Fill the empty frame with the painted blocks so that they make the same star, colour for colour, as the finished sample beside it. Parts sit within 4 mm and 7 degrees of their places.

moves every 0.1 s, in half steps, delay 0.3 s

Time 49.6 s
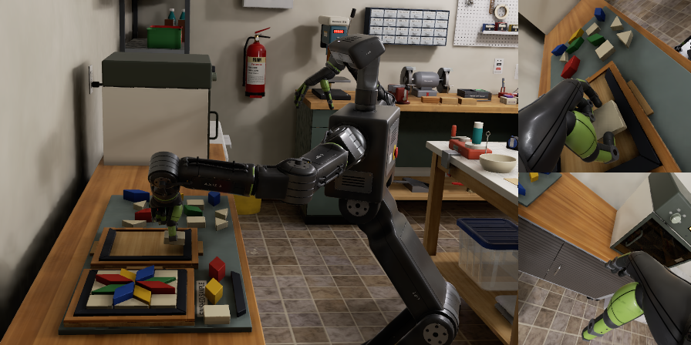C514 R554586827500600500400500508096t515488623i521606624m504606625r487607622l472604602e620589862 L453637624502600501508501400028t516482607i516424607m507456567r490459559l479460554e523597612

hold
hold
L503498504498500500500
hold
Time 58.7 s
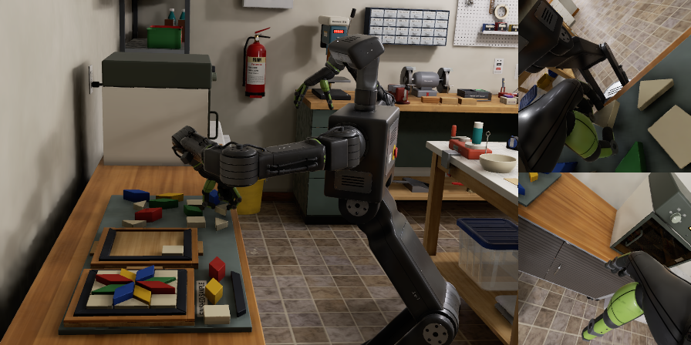C514 R554586828500600499400500508096t515488623i521606624m504606625r487607622l472604602e620589862 L478642698500600500400500505017t517476606i517431608m506456567r490460560l479460554e491596641

L477492446500424500500m500500499r499498499
L477494450500422500500
L480496451500422500500
L480498453500424502500
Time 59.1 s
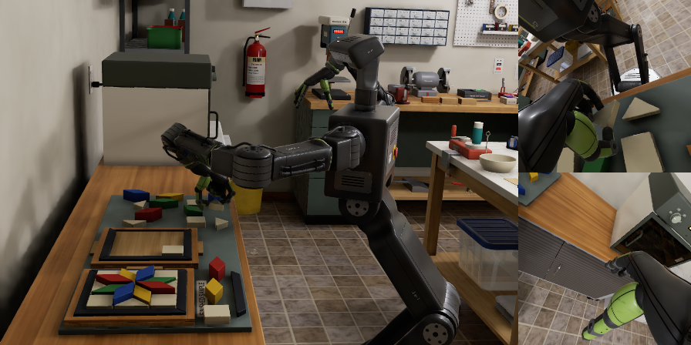C514 R554586828500600499400500508096t515488623i521606624m504606625r487607622l472604602e620589862 L474637688500600500409500459017t517476606i517431608m506455565r490459558l479459552e499594631

L480500455500422502500
L481498457500422502500
L481498459500422500500
L482498461500422500500
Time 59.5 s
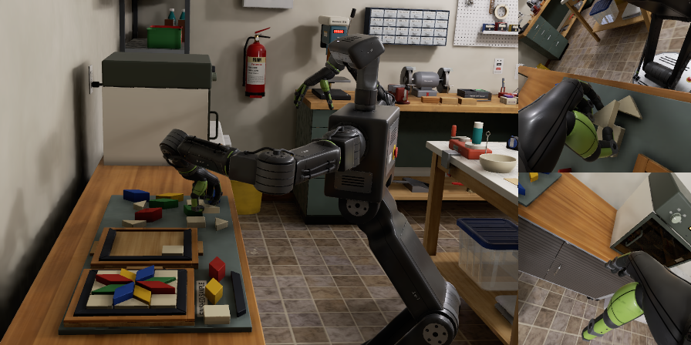C514 R554586828500600499400500508096t515488623i521606624m504606625r487607622l472604602e620589862 L469637677500600500447500415017t517476606i517431608m506455564r490458557l478459552e512594619

L482498461500420500500
L482498461498420502500
L482498461498420502500
L482498463500420500500e554500483
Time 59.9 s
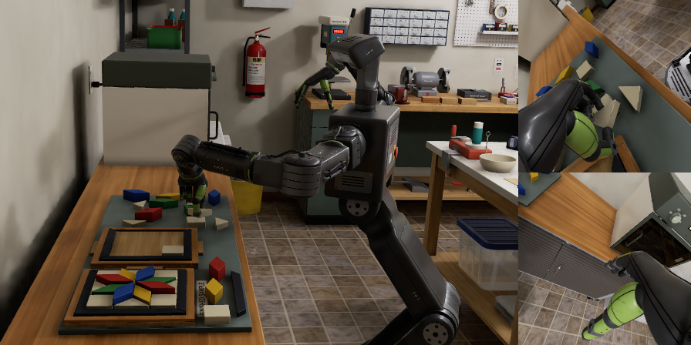C514 R554586828500600500400500508096t515488623i521606624m504606625r487607622l472604602e620589862 L464637668500600500504500400017t517476606i517431608m506455564r490458557l478459552e526593611

L482498463500420500500e544502487
L482498463500420500500e538500488
L482496463500420502500
L483498465500420502500
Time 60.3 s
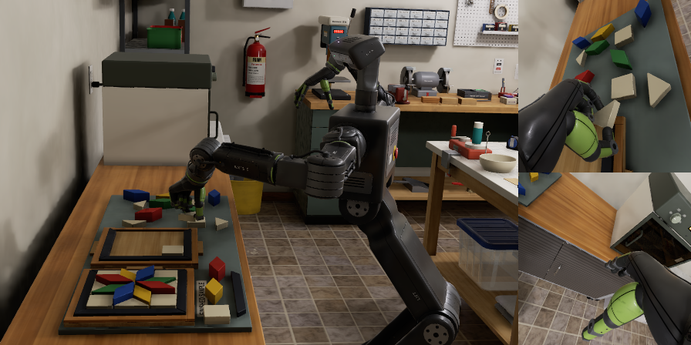C514 R554586828500600500400500508096t515488623i521606624m504606625r487607622l472604602e620590862 L460637660500600500560500420017t517476606i517431608m506455564r490458557l478459552e538591606

L482500463500420500500
L480498463500420500500
L480498461500420500500
L477498460500420500500
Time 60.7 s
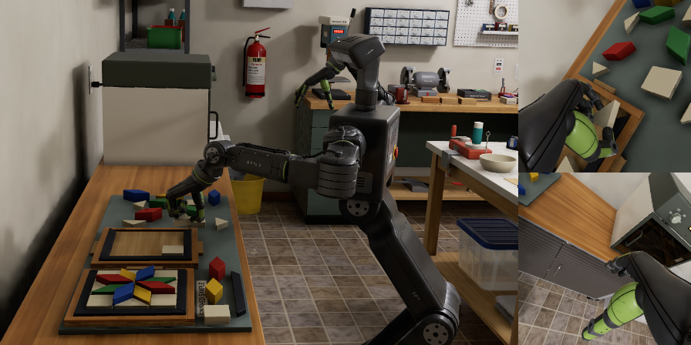C514 R554586828500600500400500508096t515488623i521606624m504606625r487607622l472604602e620589862 L457637651500600500594500467017t517476606i517431608m506455564r490458557l478459552e545591605

L477500460498418500500
L477498460498418500500
L479498457500420500500
L479500455500422500500
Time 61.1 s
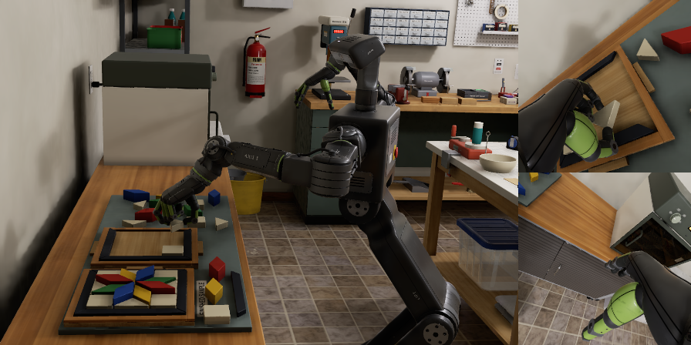C514 R554586828500600500400500508096t515488623i521606624m504606625r487607622l472604602e620589862 L453637644500600501598500518017t517476606i517431608m506455564r490458557l478459552e541590605

L478500453498420500500
L476498454498422500500
L475500450500424500500
L475500448500426500500e441506531
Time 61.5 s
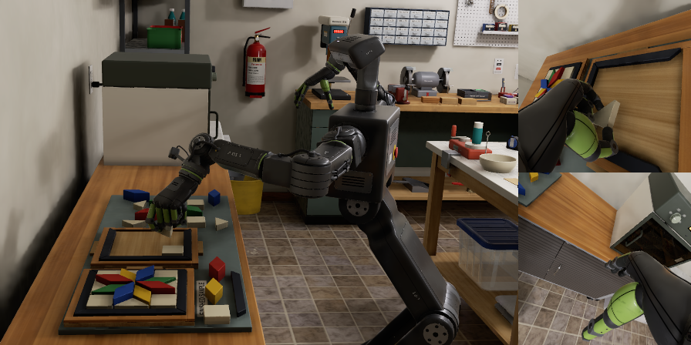C514 R554586828500600500400500508096t515488623i521606624m504606625r487607622l472604602e620589862 L448637633500600501566500575017t517476606i517431608m506455564r490458557l478459552e531592609

L475502448498434500500e445504532
L478502453498446500500e455500528
L484506462500464500500
L488506474500480500500
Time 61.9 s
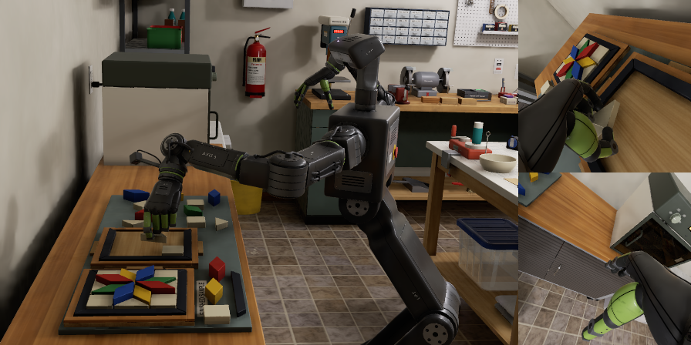C514 R554586828500600500400500508096t515488623i521606624m504606625r487607622l472604602e620589862 L442637622500600500516500599017t517476606i517431608m506455564r490458557l478459552e518594615

L495506487
hold
hold
hold
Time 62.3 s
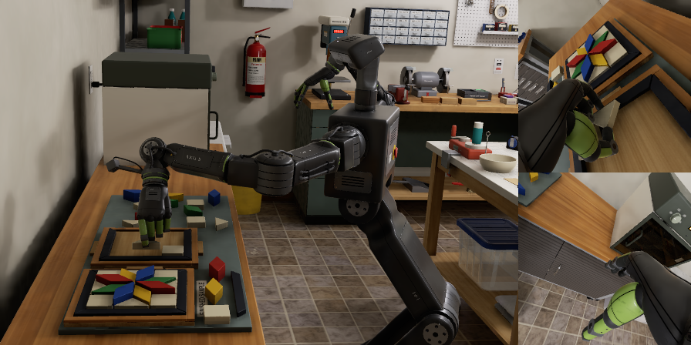C514 R554586828500600500400500508096t515488623i521606624m504606625r487607622l472604602e620589862 L439639614500600500492500600017t517476606i517431608m506455564r490458557l478459552e511594619

hold
hold
L500496502
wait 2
L500498502
hold
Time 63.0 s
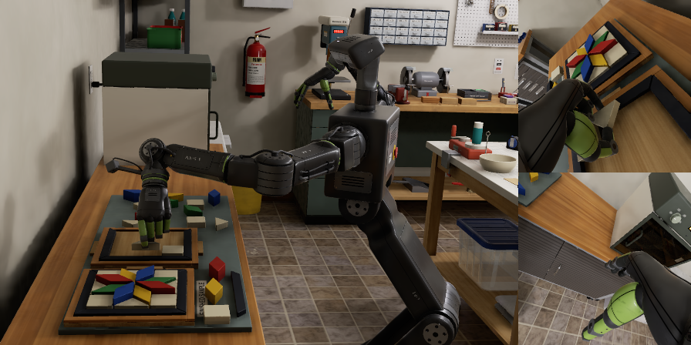C514 R554586828500600500400500508096t515488623i521606624m504606625r487607622l472604602e620589862 L439639614500600500492500600017t517476606i517431608m506455564r490458557l478459552e511595620

hold
L502502502498500498500
L503504504496500499500
L503508504
L502508502
L502510500
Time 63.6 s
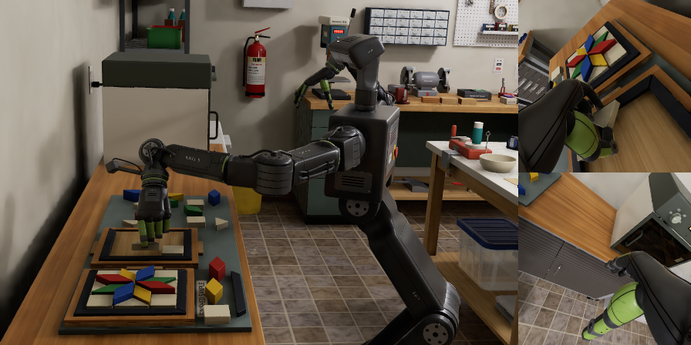C514 R554586828500600500400500508096t515488623i521606624m504606625r487607622l472604602e620589862 L439639615501600499492501600017t517476606i517431608m506455564r490458557l478459552e511595620

L502510500
L502510500
L502510500
L502506500
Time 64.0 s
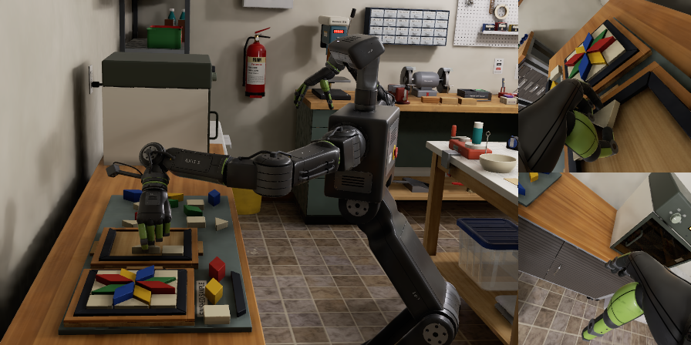C514 R554586828500600500400500508096t515488623i521606624m504606625r487607622l472604602e620589862 L439642615500600498492502600017t517476606i517431608m506455564r490458557l478459552e510595620

L502502500
L502502500
hold
L500500500
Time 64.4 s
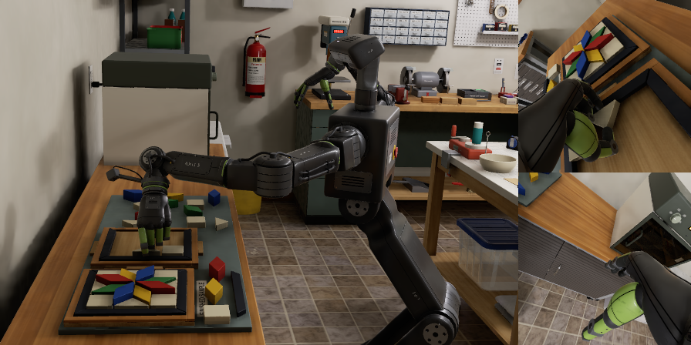C514 R554586828500600500400500508096t515488623i521606624m504606625r487607622l472604602e620589862 L439644615500600498492502600017t517476606i517431608m506455564r490458557l478459552e511596620

hold
hold
Lt499498499i500504498
Lt500499500i500501500
Lt500501500i500499500
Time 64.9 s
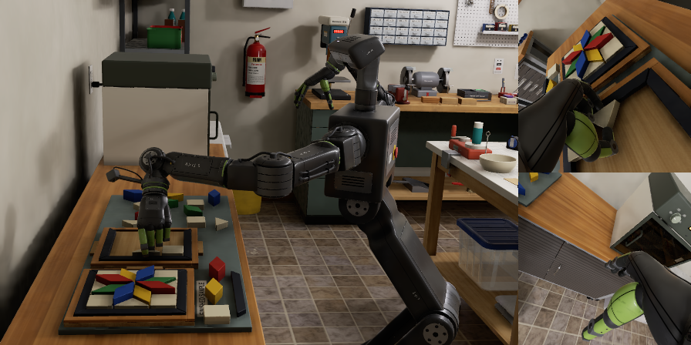C514 R554586828500600500400500508096t515488623i521606624m504606625r487607622l472604602e620589862 L439644614500600498492502600017t517476606i517431608m506455564r490458557l478459552e511596620

Lt500504500i500497500
hold
Lt500502500
L502498500
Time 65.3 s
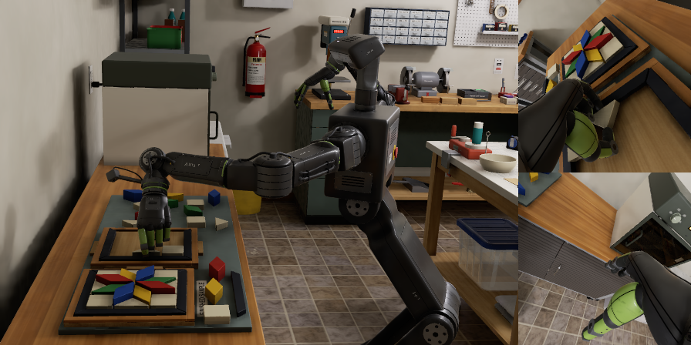C514 R554586828500600500400500508096t515488623i521606624m504606625r487607622l472604602e620589862 L439644615500600498492502600019t517477607i517431608m506455564r490458557l478459552e511596620

L502490500t500499500i500498501
L504482499
L511476492500504500500m500501503r500500502l500500502
L520476479500508500500m500500506
L535480462500520500500m500500506r500502506l500501505
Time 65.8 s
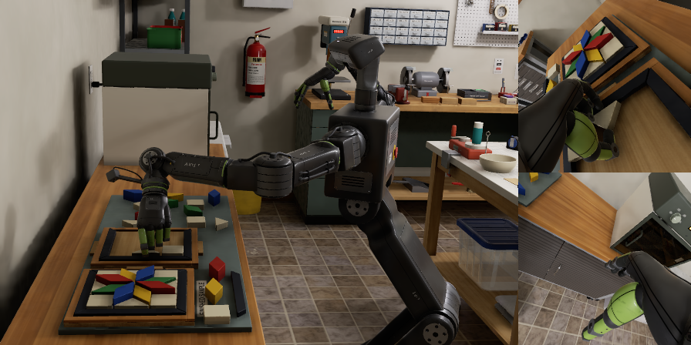C514 R554586828500600500400500508096t515488623i521606624m504606625r487607622l472604602e620589862 L439644614501600498492502600023t517479607i517428608m506455564r490458557l478459552e511596620

L548486447500532500500m500500506
L558492437500544500500r500501504l500500503
L562496434502552500500r500500502l501500502
L562496436502556500500m500500501r500500502
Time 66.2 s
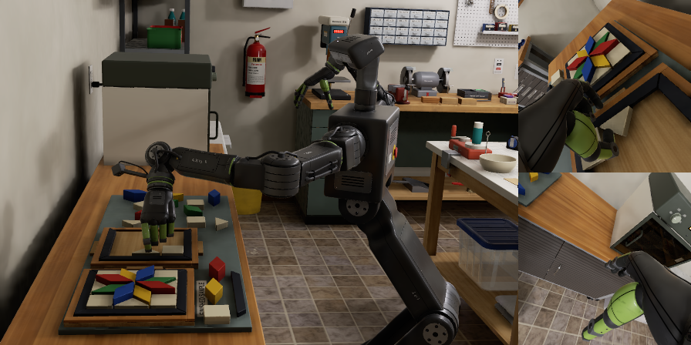C514 R554586828500600500400500508096t515488623i521606624m504606625r487607622l472604602e620589862 L443640610500600498500502600022t517478607i517427608m506456570r490458560l478460555e517594616

L559496439502558500500
L557498439502560500500l500501501e611492483
L556498437502560500500
L558498437500558500500
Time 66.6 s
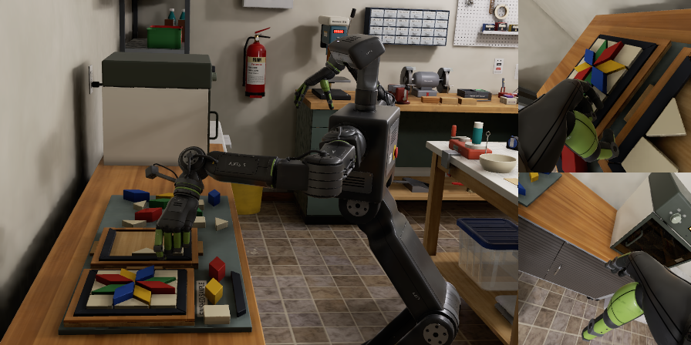C514 R554586827500600500400500508096t515488623i521606624m504606625r487607622l472604602e620589862 L456639596500600499536501593022t517478607i517427608m506456573r490460565l479460559e540590606

L560498435500556500500
L555502438500546500500
L548504445500536500500
L535506462500524498500
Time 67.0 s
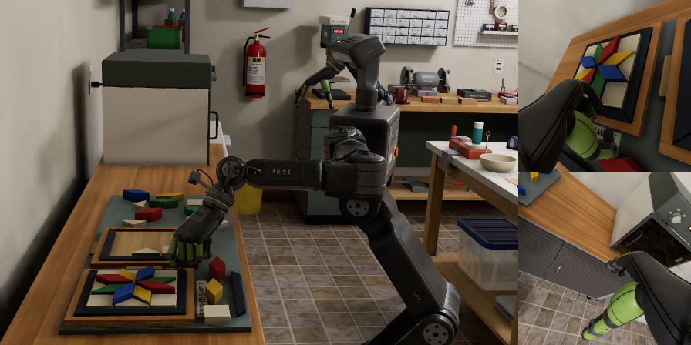C514 R554586827500600500400500508096t515488623i521606624m504606625r487607622l472604602e620589862 L468639583500600500572500569022t517478607i517427608m506456574r490460566l478461560e563588604

L522508477500512498500
L508504490
L502500498
hold
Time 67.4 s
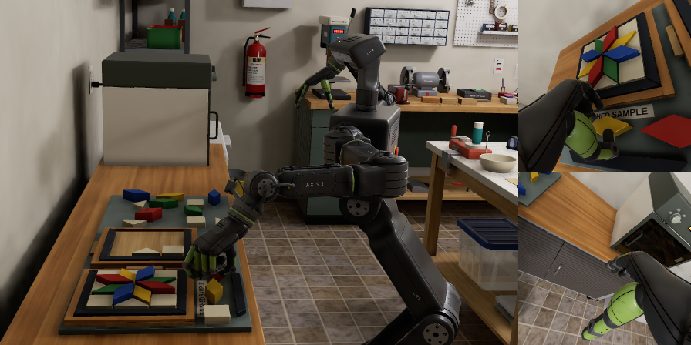C514 R554586827500600500400500508096t515488623i521606624m504606625r487607622l472604602e620589862 L479640571500600500588500547022t517478607i517427608m506456574r490460566l478461560e573589605

hold
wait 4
L496510503
L499522504
L498522502e498512498
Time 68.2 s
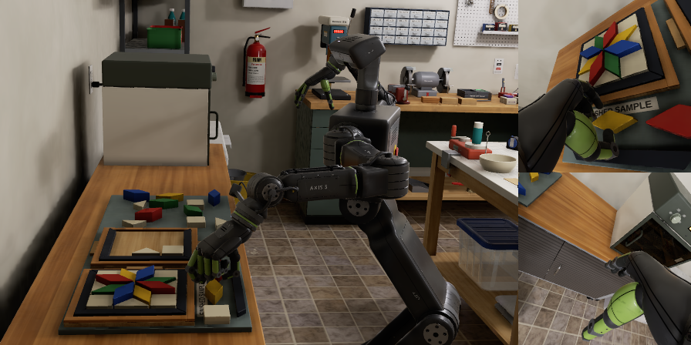C514 R554586827500600500400500508096t515488623i521606624m504606625r487607622l472604602e620589862 L480641569500600500589500546022t517478607i517427608m506456574r490460566l478461560e573590605

L498514502
L498506502
hold
hold
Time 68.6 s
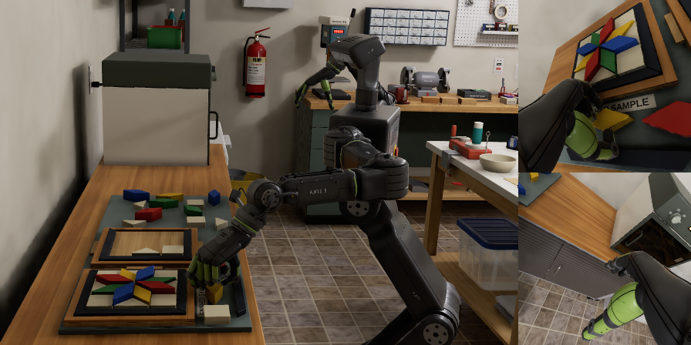C514 R554586827500600500400500508096t515488623i521606624m504606625r487607622l472604602e620589862 L480644569500600500589500546022t517478607i517427608m506456574r490460566l478461560e573591605

L498498502
Lt500495500i500506500
hold
Li500506500
Lt500499499i500502498
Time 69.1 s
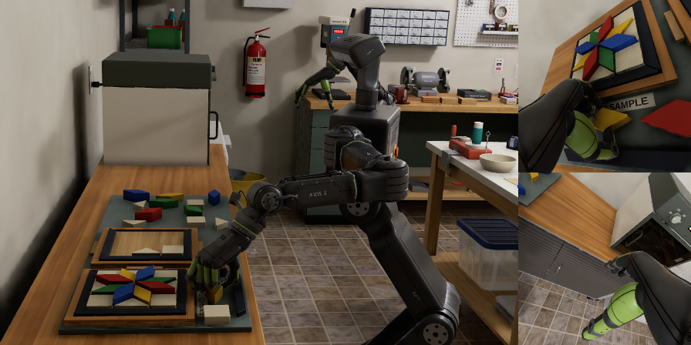C514 R554586827500600500400500508096t515488623i521606624m504606625r487607622l472604602e620589862 L480645569500600500589500546022t517478607i517427608m506456574r490460566l478461560e573591605

Lt500497498i501504497m500500498r500500498l501499498
Lt500494498i501506497m500500497r500500497
Lm500500497l501499497
Lt501493498i501507498m500500497r500500497
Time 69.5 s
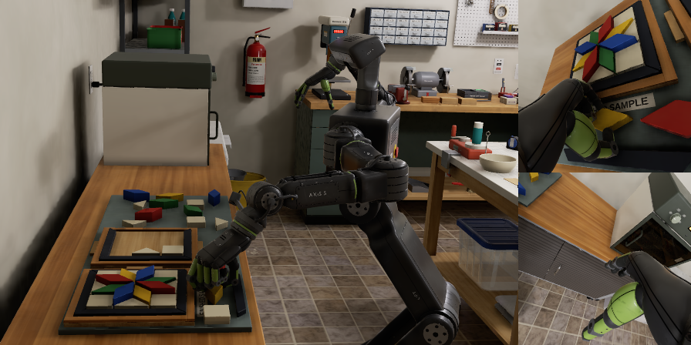C514 R554586827500600500400500508096t515488623i521606624m504606625r487607622l472604602e620589862 L480645569500600500589500546018t517477607i517431609m506456574r490460566l478461560e573591605

Lm500500497r500500497l501500498
L498494502m500500497l500500498
L498488502m500500497r500500497l500500498
L497478505
L492468512m500500497r500499497l500499498
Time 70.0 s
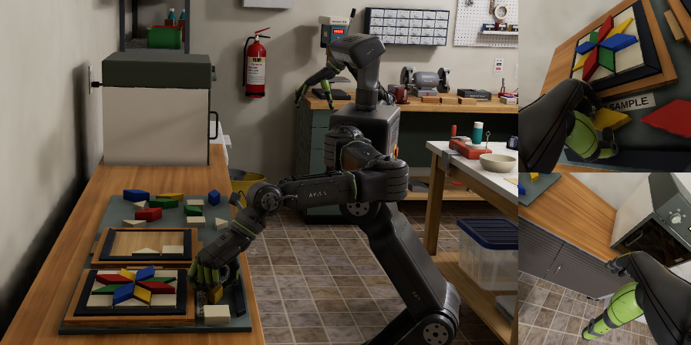C514 R554586827500600500400500508096t515488623i521606624m504606625r487607622l472604602e620589862 L480645569500600500589500546018t517476606i517431608m506456569r490460561l479460556e573591605

L476460533500494500500
L455460560500488500500
L438472586498482500500m500499498r500499499l500499498
L429486600498478500500e438494495
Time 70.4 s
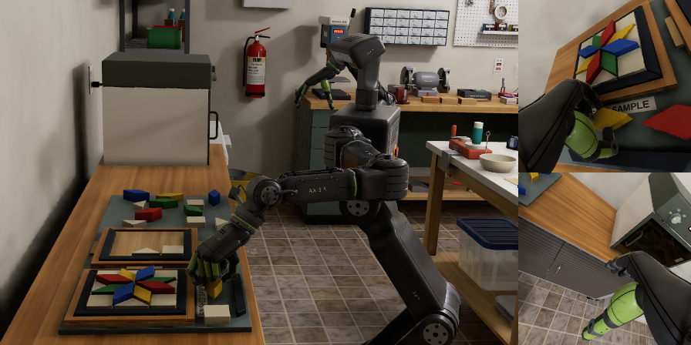C514 R554586827500600500400500508096t515488623i521606624m504606625r487607622l472604602e620589862 L480641570500600500589500546018t517476606i517431608m506456566r490460559l478460553e573591605

L424496606500476500500e422504496
L423498604500474500500r500499499e412506500
L425498603500474500500e399508507
L427500601500474500500
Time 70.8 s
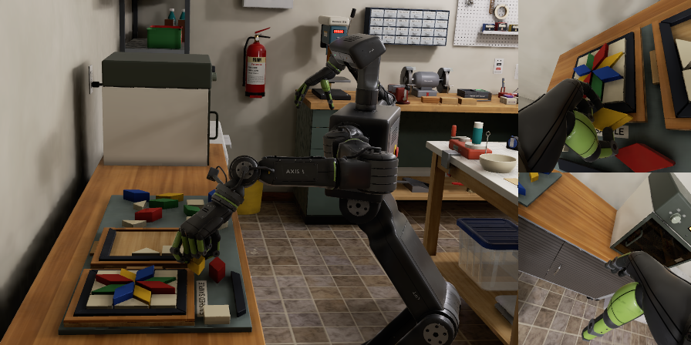C514 R554586827500600500400500508096t515488623i521606624m504606625r487607622l472604602e620589862 L468636586500600499583500556018t517476606i517431608m506455563r490458557l478458551e565587604

L434500593500480500500
L443502581500484500500
L461508557
L475510536500496502500
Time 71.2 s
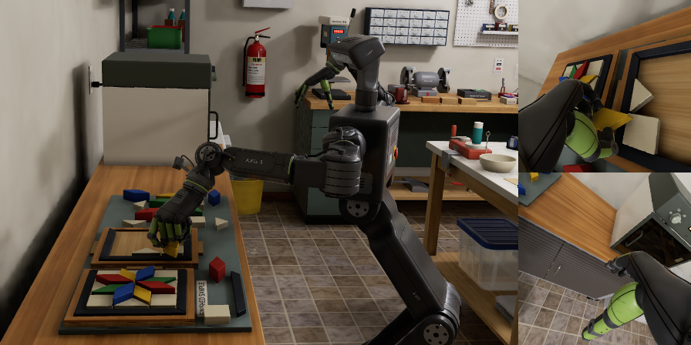C514 R554586827500600500400500508096t515488623i521606624m504606625r487607622l472604602e620590862 L452636608500600500571500571018t517476606i517431608m506455563r490458556l478458551e543590605

L489506517
hold
hold
hold
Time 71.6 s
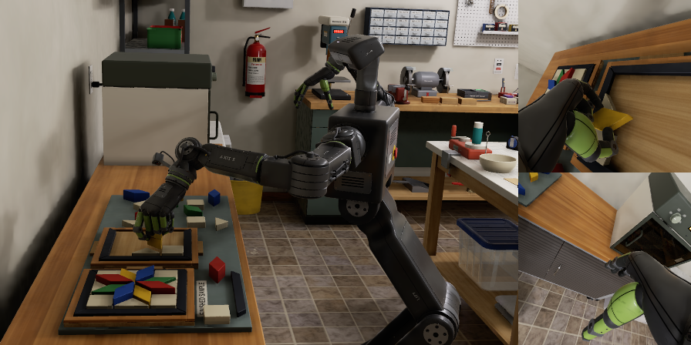C514 R554586828500600500400500508096t515488623i521606624m504606625r487607622l472604602e620590862 L442637621500600499565500576018t517476606i517431608m506455563r490457556l478458551e529593609

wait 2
L502496500
hold
L502498500
hold
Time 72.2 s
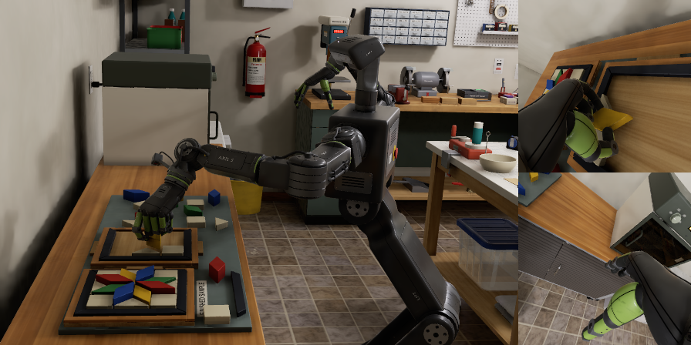C514 R554586828500600500400500508096t515488623i521606624m504606625r487607622l472604602e620590862 L442638622500600500565500576018t517476606i517431608m506455563r490457556l478458551e529593609

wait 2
L502498502502500498500
L503500504504502497500
hold
L500500500
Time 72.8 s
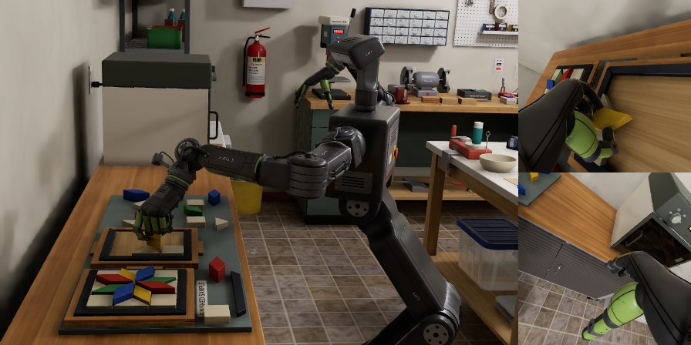C514 R554586828500600500400500508096t515488623i521606624m504606625r487607622l472604602e620590862 L442638621500600500565500576018t517476606i517431608m506455563r490457556l478458551e529593609

L500504500
L500508502
L500510502
L502510500
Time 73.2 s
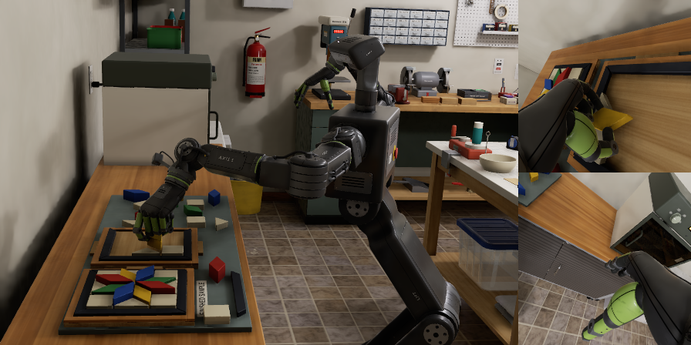C514 R554586828500600500400500508096t515488623i521606624m504606625r487607622l472604602e620590862 L443638622501600501566498575018t517476606i517431608m506455563r490457556l478458551e529593609

L502508500
L500508500
L502506500
L502502498
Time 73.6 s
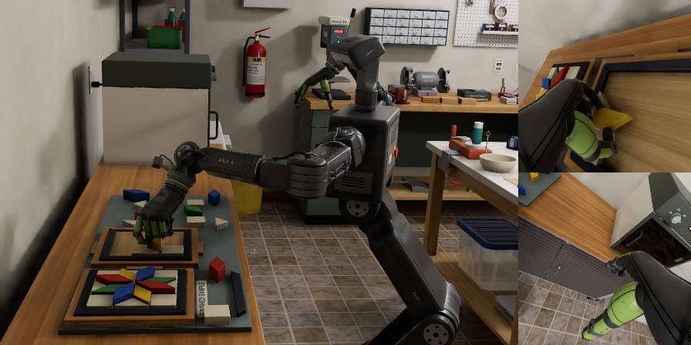C514 R554586828500600500400500508096t515488623i521606624m504606625r487607622l472604602e620590862 L443640622501600501566498575018t517476606i517431608m506455563r490457556l478458551e529593609

L502500498
L502502500t499494498
hold
hold
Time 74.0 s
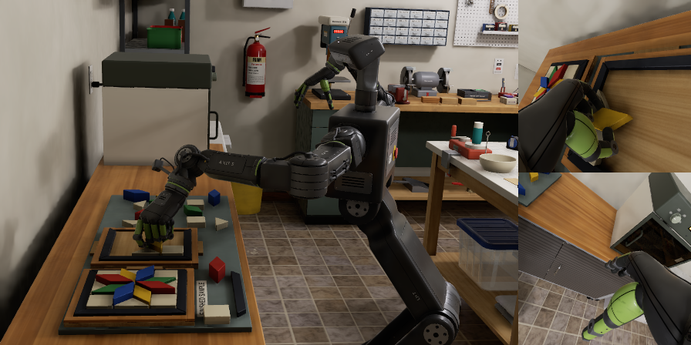C514 R554586828500600500400500508096t515488623i521606624m504606625r487607622l472604602e620590862 L443642621501600501566498575018t517476606i517431608m506455563r490457556l478458551e530593609

L500498500
hold
Lt500495498i501505498
Lt500498500i500502500
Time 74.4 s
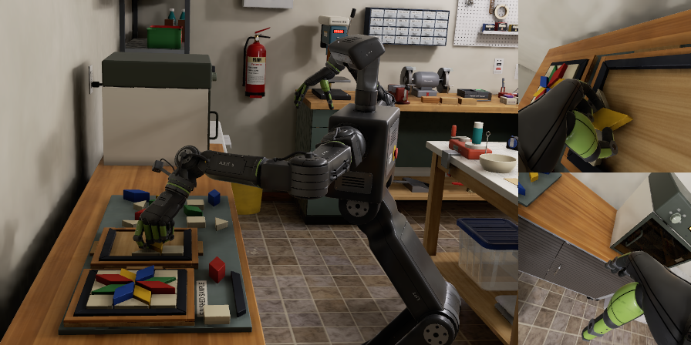C514 R554586828500600500400500508096t515488623i521606624m504606625r487607622l472604602e620590862 L443642621501600501566499576018t516476606i517431608m506455563r490457556l478458551e530593609

Lt500501500i500499500
Lt500503500i500497500
hold
hold
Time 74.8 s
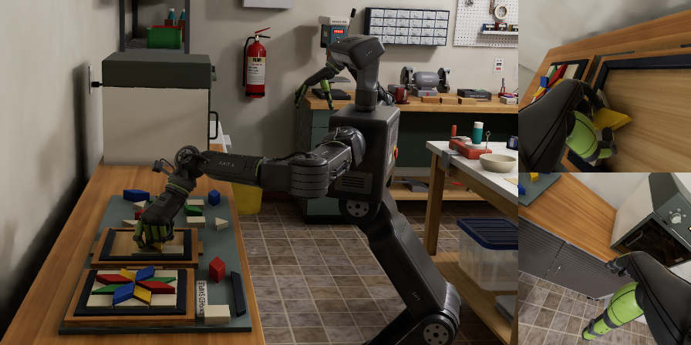C514 R554586828500600500400500508096t515488623i521606624m504606625r487607622l472604602e620590862 L443642621501600501566498576018t516476606i517431608m506455563r490457556l478458551e530593609

L500498502
L500490502
L502482500
L508478488500498500500m500501504r500500503l500501503
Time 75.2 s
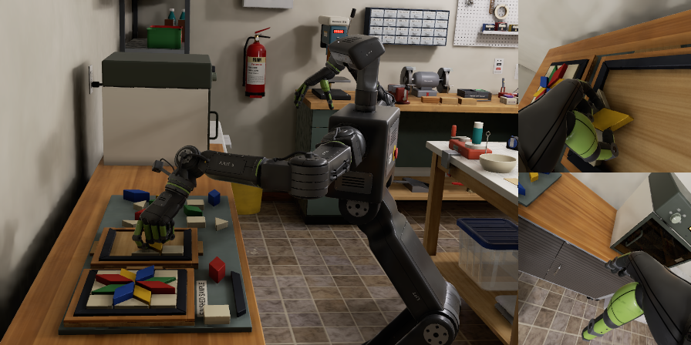C514 R554586828500600500400500508096t515488623i521606624m504606625r487607622l472604602e620590862 L443642621501600501566499576022t516479606i517428608m506455563r490457556l478458551e530593609

L515478472500496500500m500501506r500501504
L528484447500490500500m500500506r500503504l501502506
L540488424500484500500m500500506r500502505l501501503
L549494410500476500500m500500505r500501505l500500503
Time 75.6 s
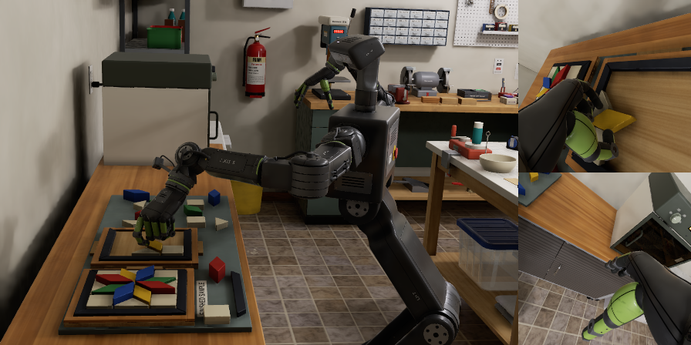C514 R554586828500600500400500508096t515488623i521606624m504606625r487607622l472604602e620590862 L443640620501600501565498576023t516479606i517428608m506456564r490458557l478459551e531592609

L553496401498470500500r500499503l500500502
L553498399498466500500m500500502r500500502e543498489
L551498402498464500500r500500502
L551498402498462500500l500500501
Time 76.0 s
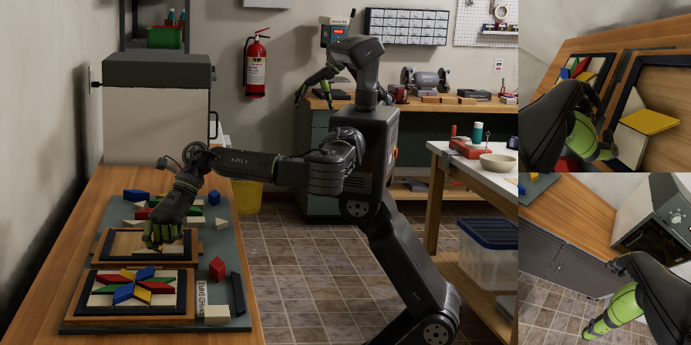C514 R554586828500600500400500508096t515488623i521606624m504606625r487607622l472604602e620590862 L450637608501600501558498581022t516479606i517428608m506456571r490460562l478460556e539590606

L553498401498462498500
L552498404500464500500
L552498404498464500500l501501501
L551498402498466500500
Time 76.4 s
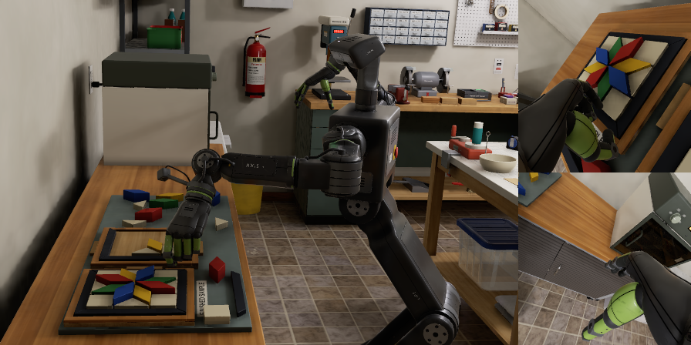C514 R554586827500600500400500508096t515488623i521606624m504606625r487607622l472604602e620589862 L463637583500600501532499595022t516479606i517428608m506456574r490460566l478460558e548589604

L551500402498468498500
L547506411498474498500
L538512427498482500500
L525518454498488500500
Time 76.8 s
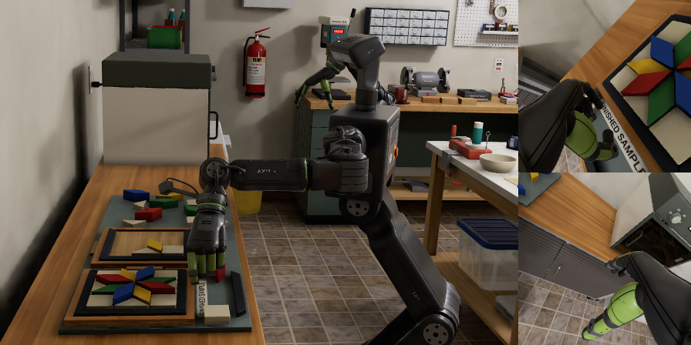C514 R554586827500600500400500508096t515488623i521606624m504606625r487607622l472604602e620589862 L474637562500600501506499600022t516479606i517428608m506456574r490460566l479461560e551588604

L514520477
L505512493
hold
hold
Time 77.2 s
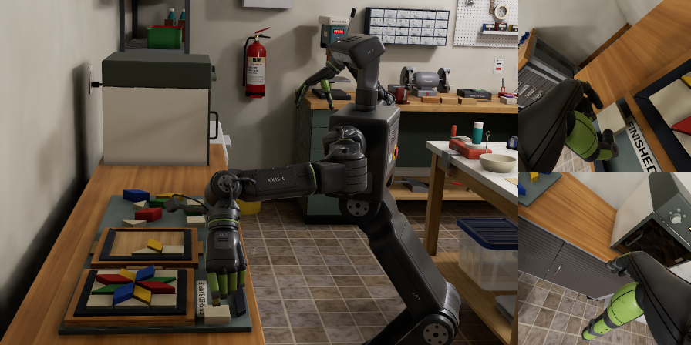C514 R554586827500600500400500508096t515488623i521606624m504606625r487607622l472604602e620589862 L483641546500600500491500600022t516479606i517428608m506456574r490460566l479461560e550588604

hold
L498498502
L496498503
hold
hold
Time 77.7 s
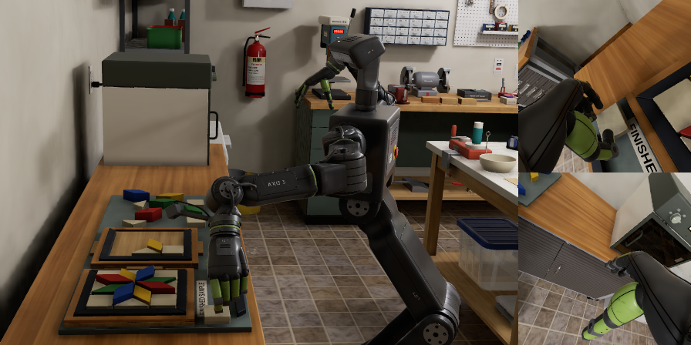C514 R554586827500600500400500508096t515488623i521606624m504606625r487607622l472604602e620589862 L483642544500600500490500600022t516479606i517428608m506456574r490460566l479461560e550588604

hold
L499502504t499506502i498493501
L499506504
L501508504i499495500
L501508504t500502500
